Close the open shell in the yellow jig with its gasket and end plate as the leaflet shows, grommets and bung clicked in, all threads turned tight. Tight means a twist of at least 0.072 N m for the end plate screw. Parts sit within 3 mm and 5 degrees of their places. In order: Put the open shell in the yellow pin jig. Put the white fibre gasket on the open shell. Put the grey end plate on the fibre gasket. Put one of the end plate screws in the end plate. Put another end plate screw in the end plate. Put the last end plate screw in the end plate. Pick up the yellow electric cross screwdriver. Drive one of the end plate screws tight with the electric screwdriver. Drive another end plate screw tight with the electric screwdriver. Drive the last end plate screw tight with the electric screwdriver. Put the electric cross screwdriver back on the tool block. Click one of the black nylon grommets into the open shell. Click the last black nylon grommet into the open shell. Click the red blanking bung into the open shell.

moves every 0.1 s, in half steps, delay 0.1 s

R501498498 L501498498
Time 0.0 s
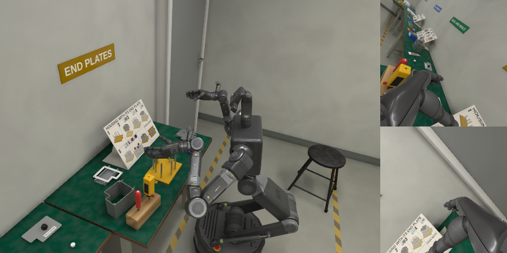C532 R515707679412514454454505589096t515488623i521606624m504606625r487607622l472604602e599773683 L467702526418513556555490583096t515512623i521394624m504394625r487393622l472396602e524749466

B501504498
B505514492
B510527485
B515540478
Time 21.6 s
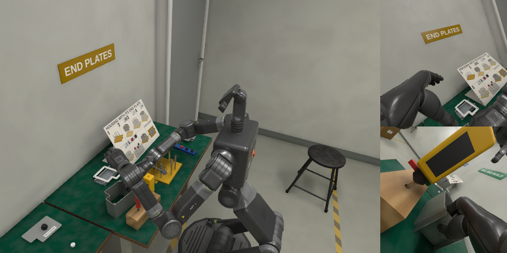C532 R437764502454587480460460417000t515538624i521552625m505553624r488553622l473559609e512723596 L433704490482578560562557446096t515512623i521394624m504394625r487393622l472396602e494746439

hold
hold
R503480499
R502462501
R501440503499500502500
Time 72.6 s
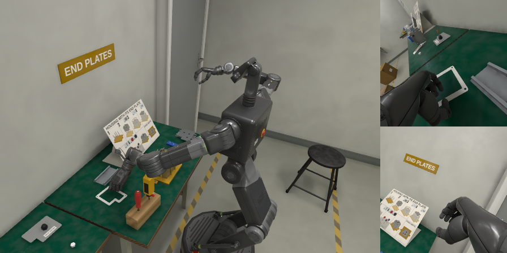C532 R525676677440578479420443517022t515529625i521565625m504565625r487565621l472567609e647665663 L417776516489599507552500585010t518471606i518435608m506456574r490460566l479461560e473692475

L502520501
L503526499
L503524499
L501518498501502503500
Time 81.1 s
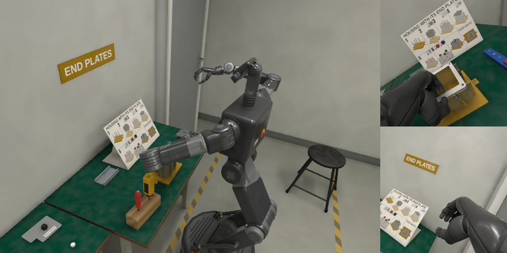C532 R525676677440577479420443517022t515529625i521565625m504565625r487565621l472567609e647665663 L489753559502599514592504461001t518466606i518443608m506456568r490459560l478460555e471687476

L500508496e504508497
L500504496
hold
hold
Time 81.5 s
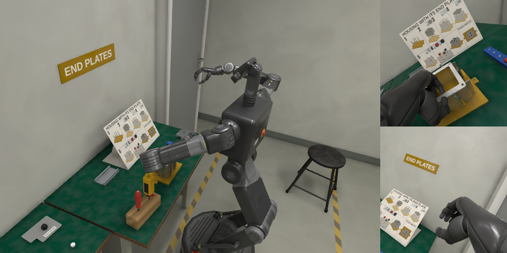C532 R525676677440577479420443518022t515529625i521565625m504565625r487565621l472567609e647665663 L489754559501599514592504461001t518466606i518442608m506456568r490459560l478460555e471688476

Lt500499500
Li500501499
Lt500501500i500499500
Lt500502500
Lt500503500i500498500
L501500498t500503501i500497500
Lt500502500i499496500m500500501r500500501l500500501
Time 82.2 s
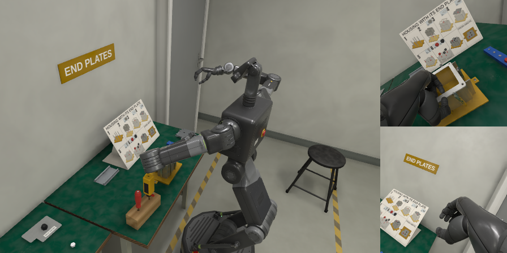C532 R525676677440577479420443517022t515529625i521565625m504565625r487565621l472567609e647665663 L489754558502599514592504461004t518468606i518441608m506456568r490459560l478460555e471688476

Lt500500501m500500503r500500502l500500502
Lm500500504
Lm500501503r500500502l500500502
Lm500500502r500500502
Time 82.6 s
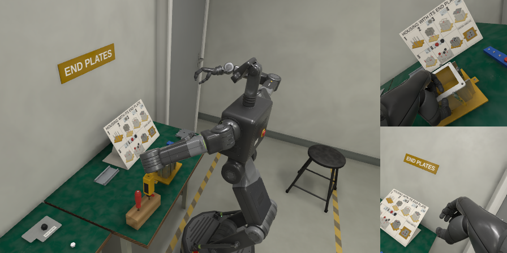C532 R525676677440577479420443517022t515529625i521565625m504565625r487565621l472567609e647665663 L490754558502599514592504461007t518469607i518437608m506457571r490459562l478460556e471688476

Lt500500499m500499502r500500502l500500502
Lm500499502r500500502
hold
Rt500499500i500502501m500499500 Lr500501501l501501501
Rt499491502i499512503m501493496r500496498l500499500
Rt499476502i497526502m501482478r501482485l503487495 Lr500500501
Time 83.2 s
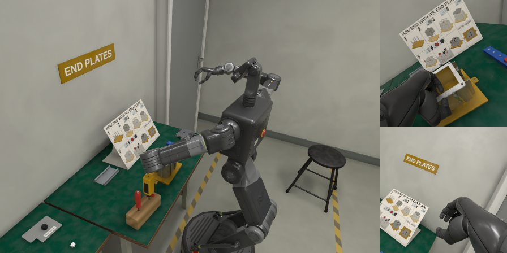C532 R525676677440577479420443517023t515528625i521566626m504564625r487565621l472567609e647665663 L490754558502599514592504461007t518469606i518437608m506456574r490460565l478460559e471688476

Rt500466499i495534498m502481462r502474465l507474479
Rt501470497i496527496m501488462r503481456l507474461
Rm501498478r501495467l503489461
Ri499505498m501498491r500503484l500499477
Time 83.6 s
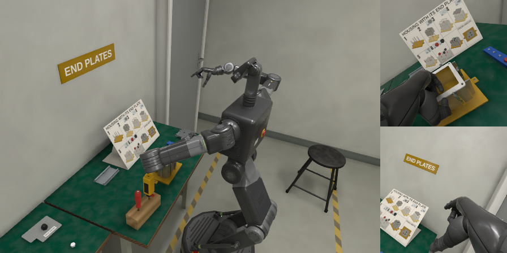C532 R525676677440577479420443518069t515490624i516604624m506544581r490539574l479538571e647665663 L490754558502599514592504461007t518469606i518437608m506456574r490460566l479461560e472688476

Rm500499494r500500495l500501490
Rm500500495r500500498l500500496
Rt500499500r500500498l500500498
Rr500500498l500500498
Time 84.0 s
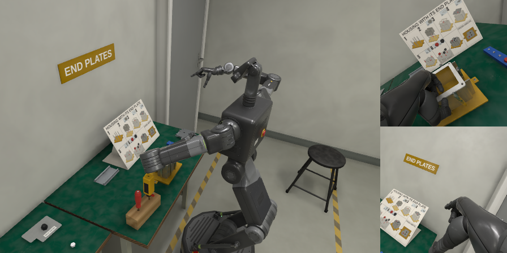C532 R525676677440577479420443518070t515488623i516602625m506544574r490540568l479539561e647665663 L490754558502599514592504461007t518469606i518437608m506456574r490460566l479461560e471688476

R495506493499500497500t500510501i500495500r500500497l500500499 L499490497
R489518486497500496500t500512501i500489500r500500498 L499476497
R481542480495502491500t500512501 L496462503499500497500
R475568474493504488500t500509498i500494497 L493454510498504495500
R474588472492504485500t500510492i499493490 L481448520498510490500
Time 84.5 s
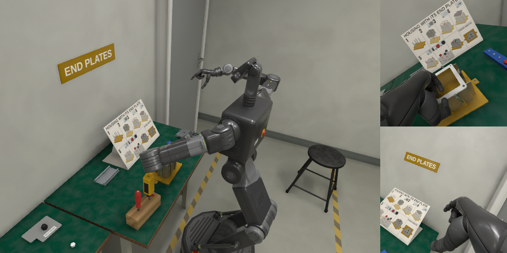C532 R523682674443579478418447520051t515501624i516590625m506544574r490540566l479539560e644667665 L489749559503599514592503460007t518469606i518437608m506456574r490460566l479461560e471685475

R475602474491502482500t500513483i500489483 L462442533499520484500e494440486
R477604478489504481500i501490485 L446432534502526481500e499432466
R479608479489504481500t501509490i502491492 L437418525509530482500e509434449
R481608480491504482500t501510496i501490498 L432412507518528486500e522444428
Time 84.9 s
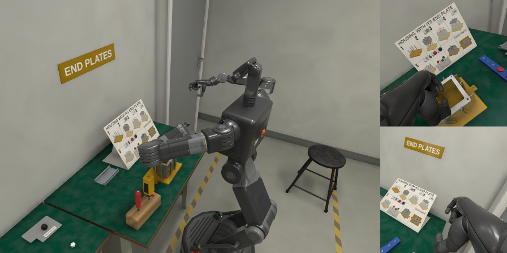C532 R518703670453584473412459525030t516515608i516577608m506544574r490540566l479539560e639674667 L482737565515598513585494448007t518469606i518437608m506456574r490460566l479461560e471673470

R483608481491504482500t500502499i500499499 L428410492524524492500
R485606481489504481500t500504499i500497499m500500498r500500498l500500498 L430412479526522497500
R486608484489504481500t500501500i500497500m500500501r500501500l501500500 L433412469527520504500
R485608486488504483500m500500501r500500501l500500501 L436414462527516509500
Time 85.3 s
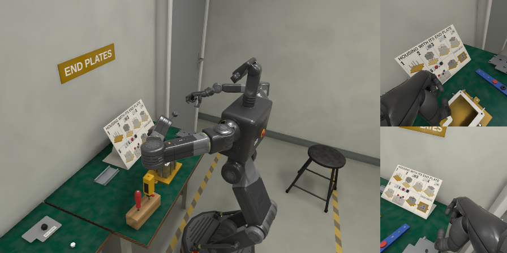C532 R515725666463587468409472530020t516522606i517571607m506544573r490540565l479539559e632684668 L468719564522594524574500433007t518469606i518437608m506456574r490460566l479461560e478666454

R486610487490504484500t501503501m500500501r500500501l500500501 L439416457526514510500
R487608489490504484500t500503499i500497499m500500499r500500499 L443418452526512515500
R489612490489504481500t500501500i500500501m500500499r500500499e456546494 L446418447526510519500
R489608490488504483500t500500499i500498500e454544493 L448418442525508521500
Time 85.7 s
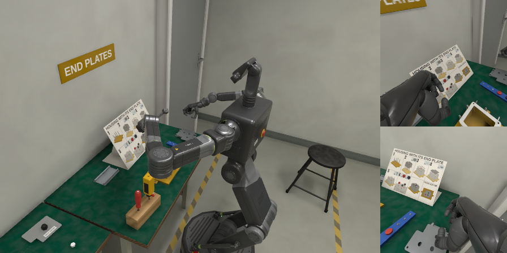C532 R513745663471588462407484533016t517525606i517568607m506543574r490540566l478539560e626692667 L457704557518591538568516428007t518469606i518437608m506456574r490460566l479461560e485665445

R491602491490504484500t500500501i500501500m500500501r500500501 L452418439524506523500
R494588495493504488500i500501500 L457420437524506525500
R496560498495502491500 L461420434524504525500
R500536500496502494500 L465420434521502526500
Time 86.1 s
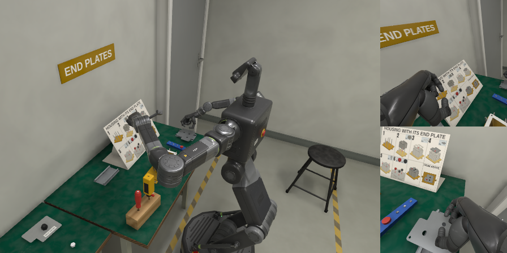C532 R511766661480588456407497536015t517525607i517568608m506543574r490540566l478539560e617701665 L447687545506585552560539430007t518469606i518437608m506456574r490460566l479461560e495665434

L472424435518500527500
L480438446515500523500
L486456460512500517500
L493474479506500510500
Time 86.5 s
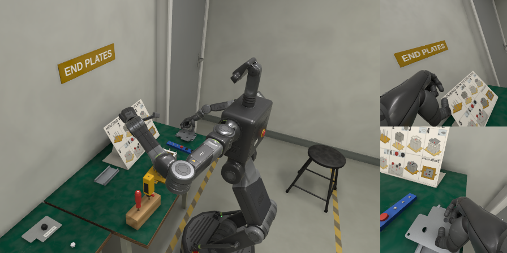C532 R511771661482587455407500537016t517525607i517568608m506543574r490540566l478539560e615703665 L440671531491576564550559437007t518469606i518437608m506456574r490460566l479461560e504666427

hold
L500496500
hold
hold
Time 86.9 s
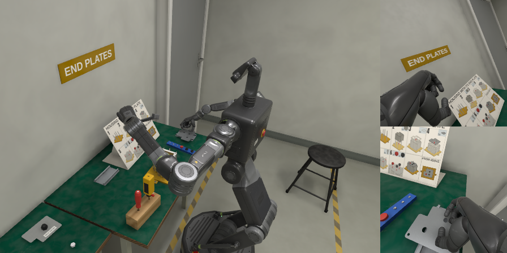C532 R511771661482587455407500537016t517525607i517568608m506543574r490540566l478539560e615703665 L439669530488575565549561438007t518469606i518437608m506456574r490460566l479461560e505666427

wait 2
R502500501 L503500504
hold
L503498504
R502498501
L502498501
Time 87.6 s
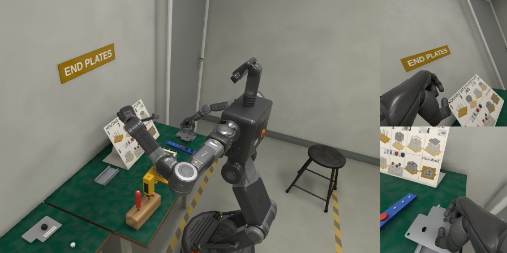C532 R512771662482587455407500537016t517525607i517568608m506543574r490540566l478539560e616703665 L439669530489575565549561438007t518469606i518437608m506456574r490460566l479461560e505666427

hold
R500504500
R499516502
R499526502
R501530503
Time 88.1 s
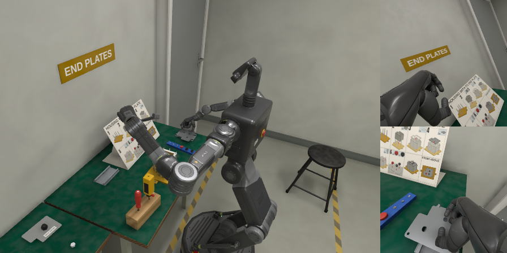C532 R511772662482587455407500537016t517525607i517568608m506543574r490540566l478539560e615704664 L439669530489575565549561438007t518469606i518437608m506456574r490460566l479461560e505666427

R502526501
R502520501
R502510501
R502506501
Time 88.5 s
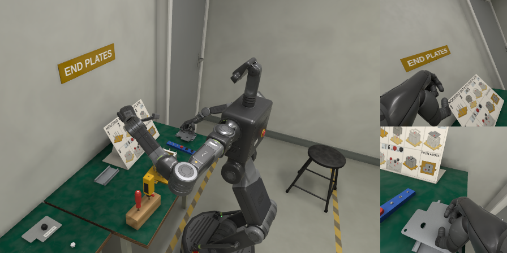C532 R511777662482587455407500537016t518525607i517568608m506543574r490540566l478539560e614707663 L439669530489575565549561438007t518469606i518437608m506456574r490460566l479461560e505666427

hold
Rt500503500i500497500
Rt500505500i501495500
hold
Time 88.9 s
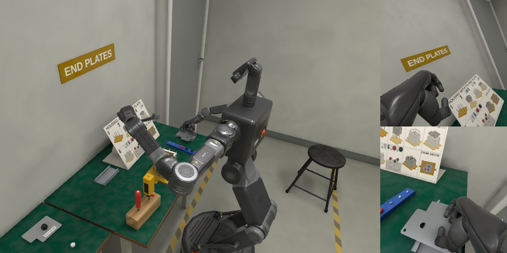C532 R511778662482587455407500537012t518528606i518566608m506543574r490540566l478539560e614707663 L439669530489575565549561438007t518469606i518437608m506456574r490460566l479461560e505666427

Ri500495500
Rt499500499i500498499r500500499
Rt499504498i500495497m500500497r500500497l500500498
Rt500508497i502492496l501500497
Rt500509497i502491496m500500497r500500497
Rt500510496i502490495m500500497r500500497l501501497
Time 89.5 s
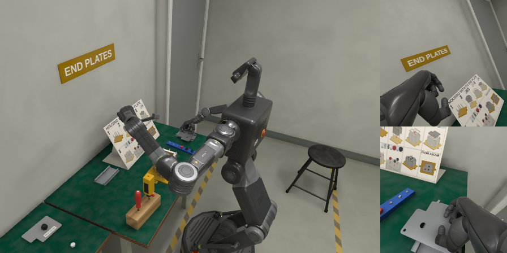C532 R511778662482587455407500537011t518528606i518565608m506543572r490540564l479539557e614707663 L439669530489575565549561438007t518469606i518437608m506456574r490460566l479461560e505666427

Rm500500497r500500497
Rm500500497r500500497l500500498
Rm500500497r500500497l500500498
hold
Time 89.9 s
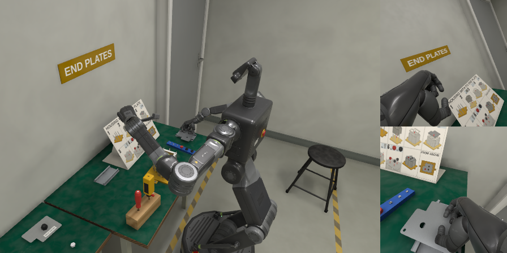C532 R511778662482587455407500537011t519528606i518565608m506544568r490540560l479540554e614707663 L439669530489575565549561438007t518469606i518437608m506456574r490460566l479461560e505666427

Rm500500497r500501497l500501498
R501496498
R501484498m500500497l500501498
R500468500t499508497i501491496m500501498r499501499
R499458502t500507497i501492497l500501499
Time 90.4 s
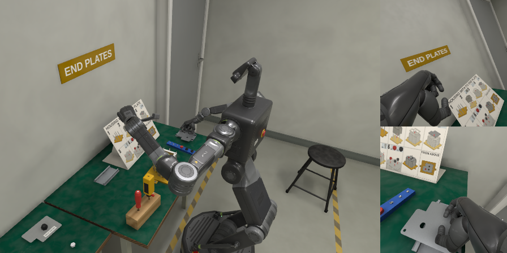C532 R512776662482587455407500537011t518528607i518565608m506544564r490541557l478541551e615706663 L439669530489575565549561438007t518469606i518437608m506456574r490460566l479461560e505666427

R498450495t500506497i501493497m500501499r500502499
R497442488i501492497
R492432476t500508497i501491496
R486422460t500509496
